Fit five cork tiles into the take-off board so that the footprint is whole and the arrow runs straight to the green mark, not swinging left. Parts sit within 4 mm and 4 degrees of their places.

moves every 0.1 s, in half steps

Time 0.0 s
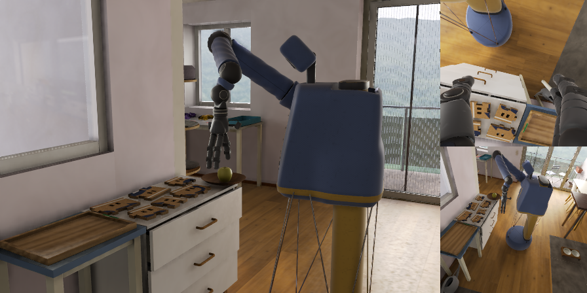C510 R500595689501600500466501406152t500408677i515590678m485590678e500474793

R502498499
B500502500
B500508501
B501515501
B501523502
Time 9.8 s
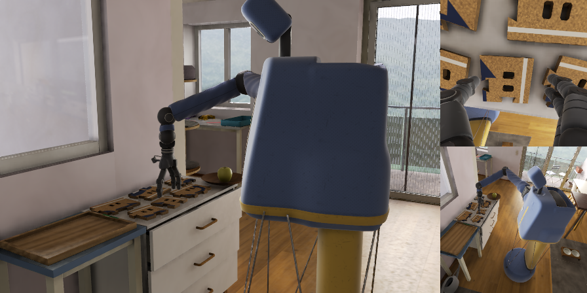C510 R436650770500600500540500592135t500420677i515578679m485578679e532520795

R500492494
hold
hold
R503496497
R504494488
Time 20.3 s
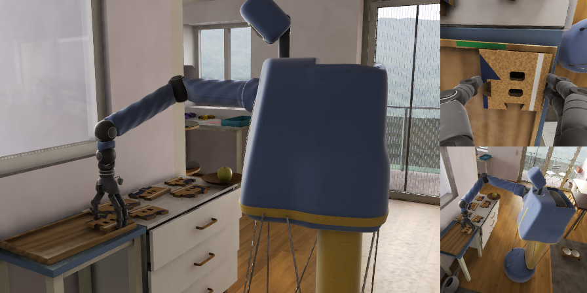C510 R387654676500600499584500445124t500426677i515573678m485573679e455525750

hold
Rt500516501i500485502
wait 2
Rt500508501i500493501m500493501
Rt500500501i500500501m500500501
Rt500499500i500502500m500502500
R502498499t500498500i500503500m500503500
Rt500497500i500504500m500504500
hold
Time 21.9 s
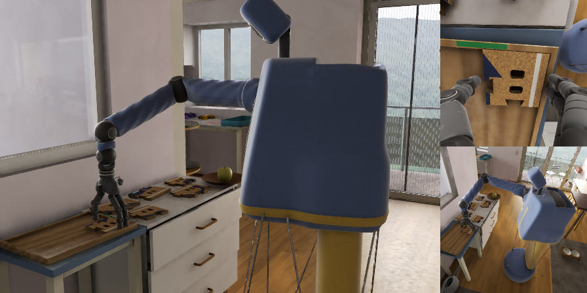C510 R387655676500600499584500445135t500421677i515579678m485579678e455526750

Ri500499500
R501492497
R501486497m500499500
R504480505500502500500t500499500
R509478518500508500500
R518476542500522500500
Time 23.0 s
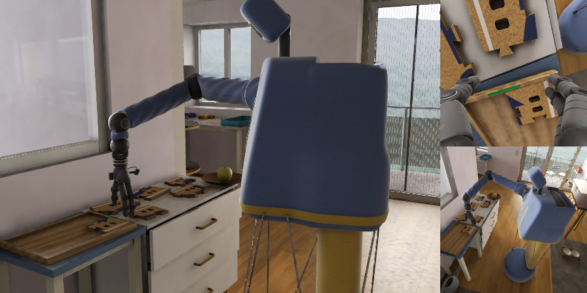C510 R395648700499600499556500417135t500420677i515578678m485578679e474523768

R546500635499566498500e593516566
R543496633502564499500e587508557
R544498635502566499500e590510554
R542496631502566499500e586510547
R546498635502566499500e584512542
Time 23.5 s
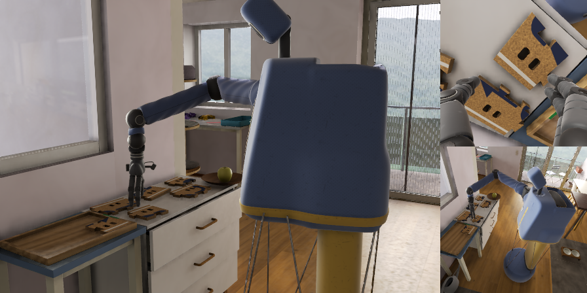C510 R407649739500600499494499400135t500420677i515578678m485578679e498526784

R542494636502564499500e580512537
R544498635500564500500e578512533
R542498636500566500500e569510526
R541496634502566499500
R541496634502566499500
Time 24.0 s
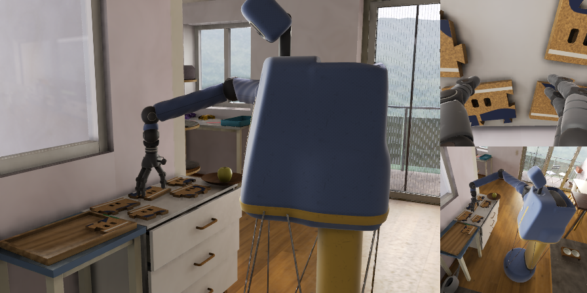C510 R418649775500600499439500421135t500420677i515578678m485578679e518528792

R540494632502564499500
R541496634502564499500e541508513
R542496636502566499500e531506508
R539496635502564499500e522508509
R540496637502564499500e513510506
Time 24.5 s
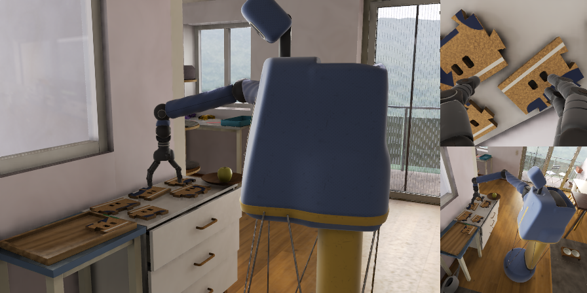C510 R428649810501600499405501468135t500420677i515578678m485578679e530530795

R540500637503564501500e506514498
R540502637503566501500e494514500
R539508635502564499500
R534510622502558499500
R531512606504552499500
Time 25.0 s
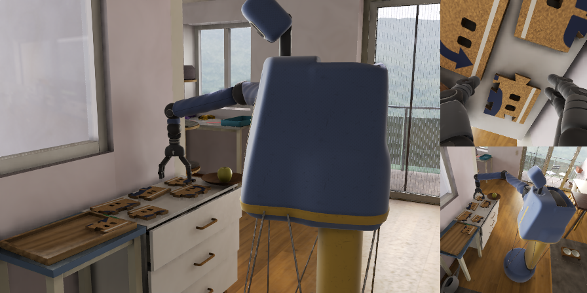C510 R438651845501600498403501525135t500420677i515578678m485578679e528533795

R523508585504542500500
R515504558504528500500
R507500530503514501500
R503498508503506501500
R502498499
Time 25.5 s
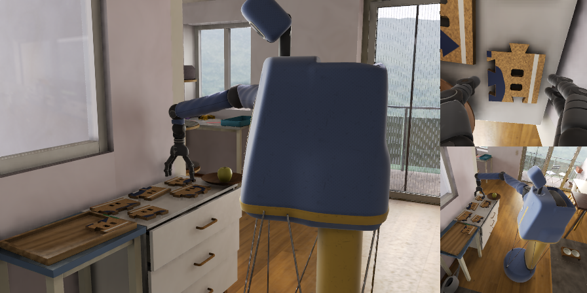C510 R441653860500600499412501547135t500420677i515578678m485578679e523536794

hold
hold
hold
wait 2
R502494495
hold
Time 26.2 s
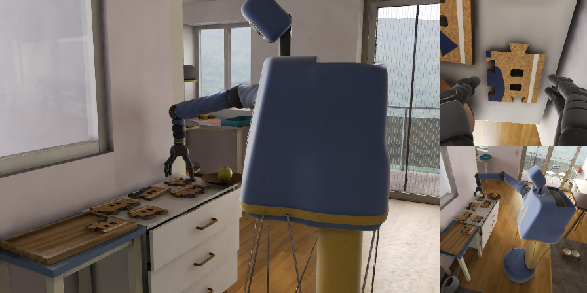C510 R441653860500600500412500547135t500420677i515578678m485578679e524536794

hold
hold
R499508498
R500520500
R500528500
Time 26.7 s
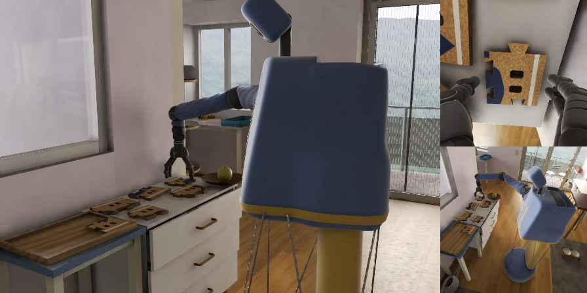C510 R441655860500600500412500547135t500420677i515578678m485578679e523538794

R502528499
R501518497
R500506496
hold
hold
hold
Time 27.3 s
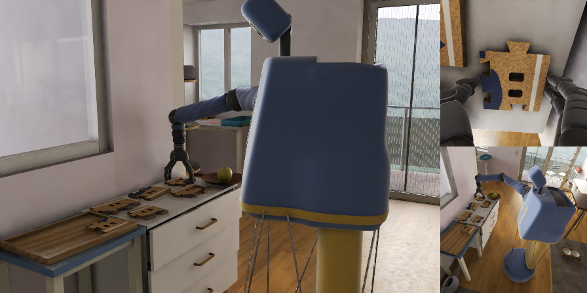C510 R441660860500600500412500547135t500420677i515578678m485578679e521540793

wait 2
R502496499t500505500i500494501m500496500
R502498499
Ri500494500
Rt500497500i500501500m500496500
Ri500501500
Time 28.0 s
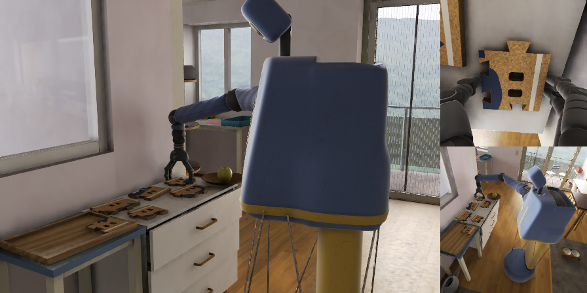C510 R441661860500600500412500547128t500423677i515574678m485574678e521540793

Rt500499500i500499500m500501500
Rt500508501i500493501m500497501
R503494497t500516502i500488501m500491501e483502494
R503484497t500519502i500485501m500487501
R501472497
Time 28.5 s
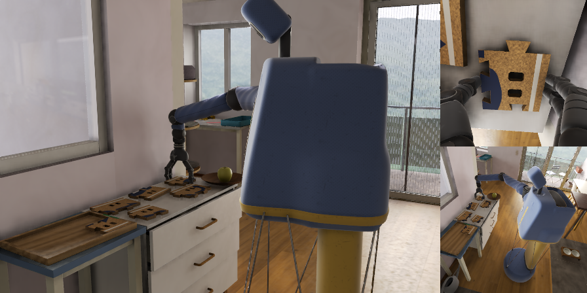C510 R441660860500600500412500547125t500424677i515572678m485572679e521539793

R501464497t500518501i500485501m500487501
R502458493
R499456481500494500500t500518502
R494458466500488500500
R485464442500478500500
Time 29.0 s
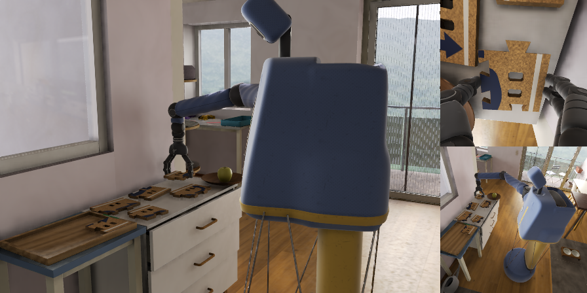C510 R440650856500600500409500541124t500424677i515571678m485571678e525535794

R475470415500466500500
R469480392500456500500
R464488379497452499500
R460496370497450499500e490490495
R460498368497448499500e480488499
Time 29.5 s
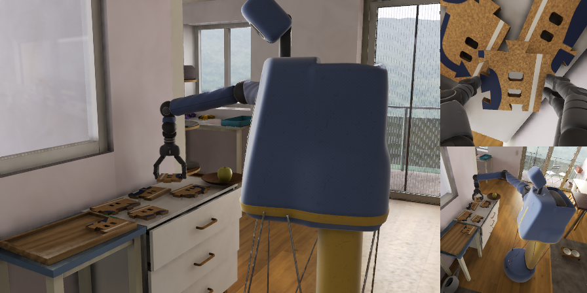C510 R431647827500600500400500502124t500424677i515571678m485571678e531531796

R460496370498446501500e480492497
R459496366498446501500e471496491
R460496368500448500500e465498492
R458498369497448499500e453502488
R458496369497446499500e448500485
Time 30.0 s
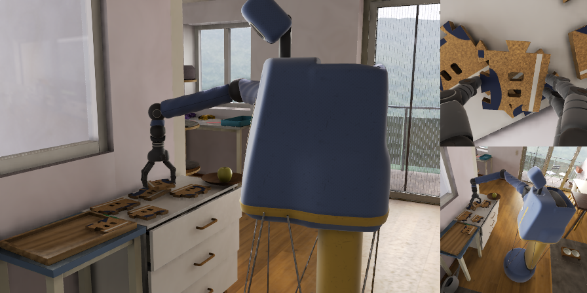C510 R420647794500600500411500455124t500424677i515571678m485571678e524529794

R456494369498448501500e445494484
R458496369498448501500e439494480
R460496368498448501500
R457496367500446500500
R458494369500446500500e422476467
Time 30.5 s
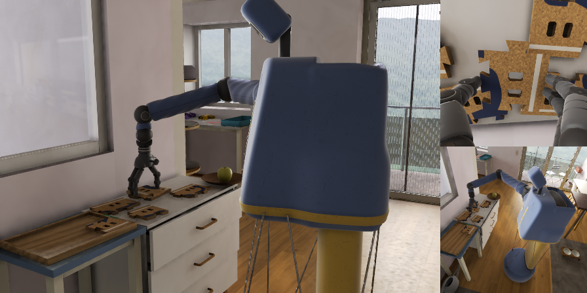C510 R409647760500600500442500419124t500424677i515571678m485571678e509528789

R458496369500448500500e415468461
R458494369498448501500e413478455
R458496370497448499500e418494456
R457496373498448501500e418496451
R456496369500446500500e411494443
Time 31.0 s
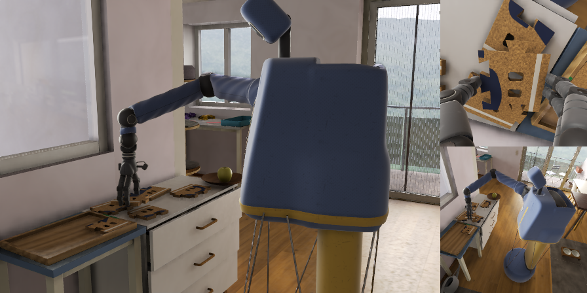C510 R397647727501600500485500401124t500424677i515571678m485571678e487522777

R458496369500448500500e411496439
R455494367498448501500e414496436
R459498372498448501500e417498431
R457496371498446501500e417498426
R456494369501448502500e416494418
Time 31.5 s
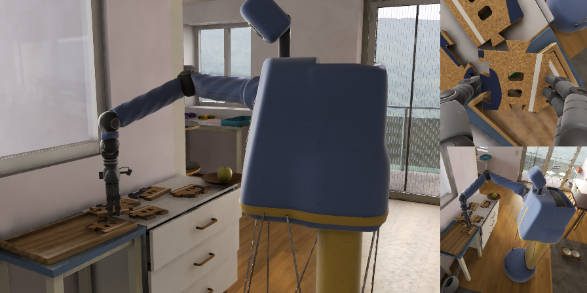C510 R386647694501600499533499406124t500424677i515571678m485571678e464519759

R457498371501448502500e419498413
R456500369501448502500e421498408
R457504373498448501500
R459506379498450501500
R463508388498454501500
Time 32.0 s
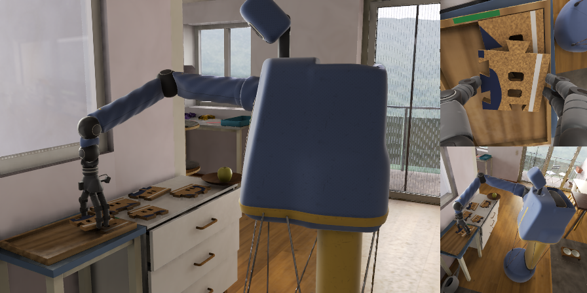C510 R374649661501600499572499431124t500424677i515571678m485571678e444519735

R468510407501462502500e451506420
R477510432501472502500e464504437
R485508454501482502500
R495506481
R500504494
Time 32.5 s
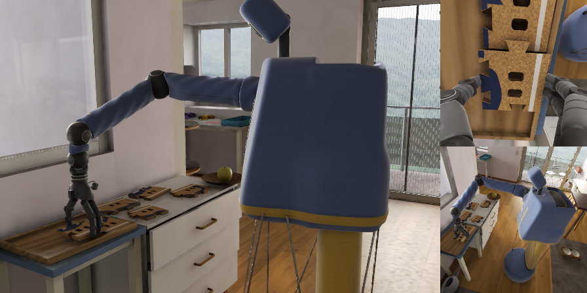C510 R370652649501600500584499445124t500424677i515571678m485571678e436519721

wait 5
R501496497
hold
hold
hold
hold
R502498499
hold
hold
hold
R504498499
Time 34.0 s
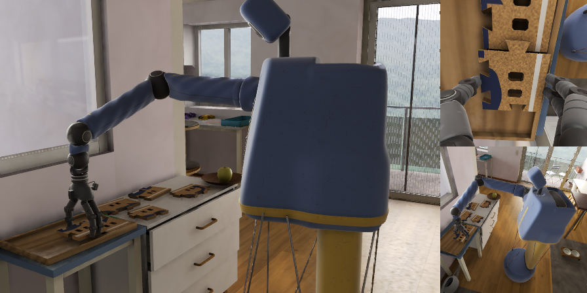C510 R369652649501600500583499445124t500424677i515571678m485571678e436520721

R506502498502498499500
R506506498
R503506497
R502504499
R502502499
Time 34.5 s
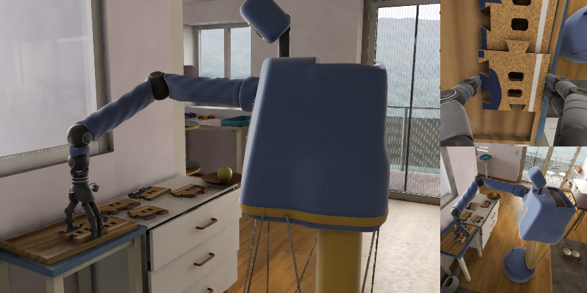C510 R370654649501600500584499446124t500424677i515571678m485571678e435521721

hold
R501498497
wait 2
R501498497t500509501i500493501m500494501
Rt500499500i500500501m500500501
Rt500498500i500501500m500501500
Rt500497500i500502500m500502500
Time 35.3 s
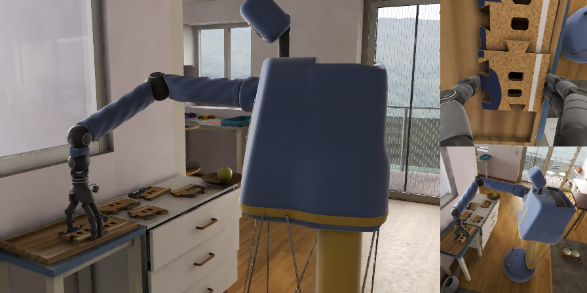C510 R370655649501600500584499446128t500422676i515573678m485572679e435521721

Rt500497500i500504500m500504500
Rt500497500i500506500m500506500
Rt500499500m500504500
Ri500502500
Rt500501500m500501499
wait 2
R501490497
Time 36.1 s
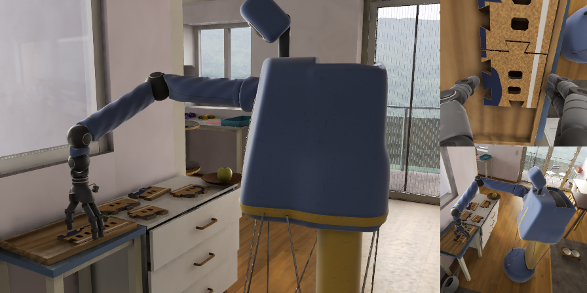C510 R370655649501600500584499446136t500420676i515578678m485578678e435521721

R502484499
R508478510500494500500
R519476523500486500500
R533476543500474500500
R546482562500464500500
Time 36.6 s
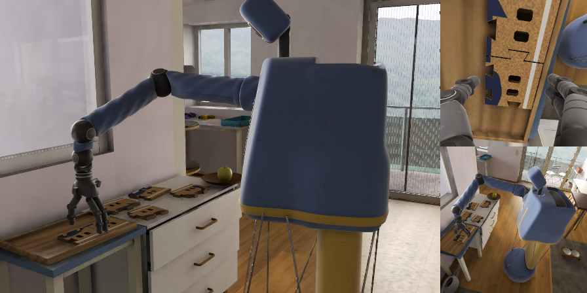C510 R373650654501600500589500454136t500420676i515578678m485578678e439517726

R560488582500454500500e547470570
R569492594500446500500e556468577
R573496599500442500500e565470583
R574498601500442500500
R574498601499442498500
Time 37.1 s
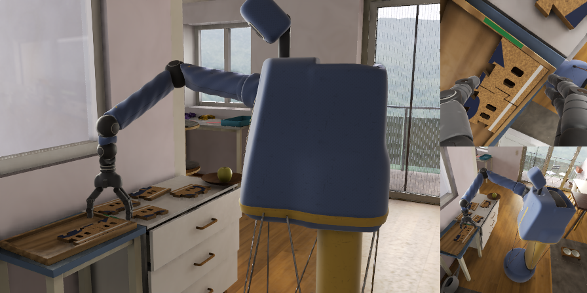C510 R391649678500600500600500500136t500420676i515578678m485578678e455508747

R572498601501442497500
R572500601502440499500e575480570
R574504603502440499500e578482567
R574508601500442500500e582488566
R572512597500444500500e584504565
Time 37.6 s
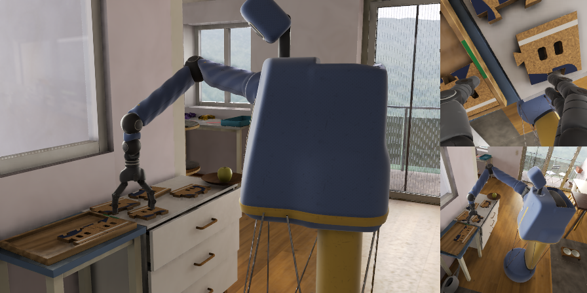C510 R410650705500600500586500551136t500420676i515578678m485578678e476503766

R562512586500450500500e585538569
R556514575502456499500e588568572
R541512553501468497500e570570555
R525508533502480499500e544554533
R511500513e523528517
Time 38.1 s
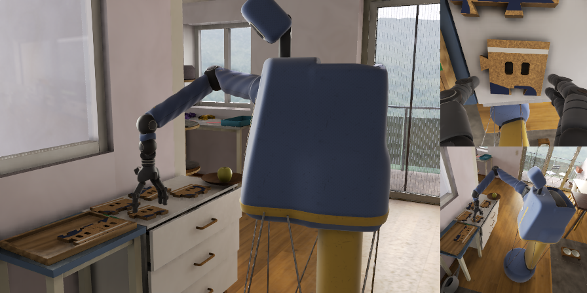C510 R422654722500600499563500577136t500420676i515578678m485578678e495515781

hold
hold
hold
hold
hold
hold
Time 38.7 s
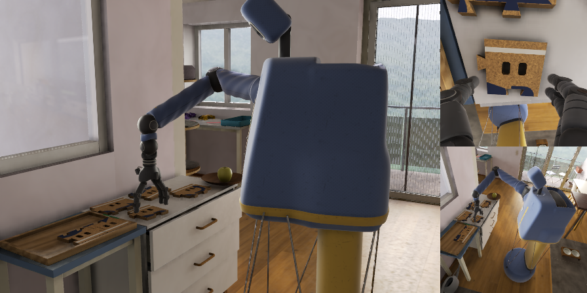C510 R422654723500600500563500578136t500420676i515578678m485578678e496516782

R501508497
R502520499501498497500
R502530499
R499528498e496534501
R501518497e507536508
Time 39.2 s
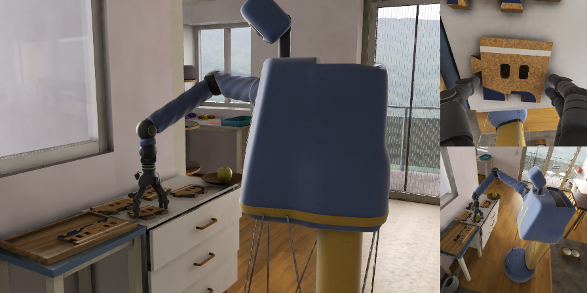C510 R422660723502600500562499578136t500420676i515578678m485578678e494520782

R504508499e509534507
hold
hold
hold
hold
hold
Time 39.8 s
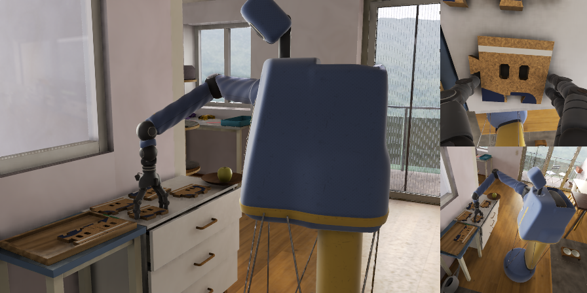C510 R422661723501600500562499578136t500420676i515578678m485578678e495524782

R499496498t500506500i500495500m500494500
R499494496
Rm500494500
Rt500498500i500500499m500499500
Rt500504502i500496501m500495501
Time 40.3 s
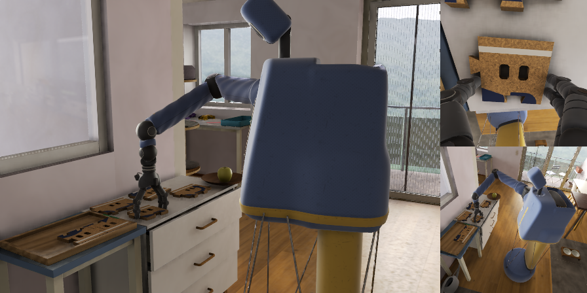C510 R422660723501600500562499578129t500423676i515574678m485574678e495523782

Rt500512503i500491502m500490502
Rt500518503i500487502m500487502
R501496497
R501488497t500518501i500487501m500486501
R501476497
R502464499
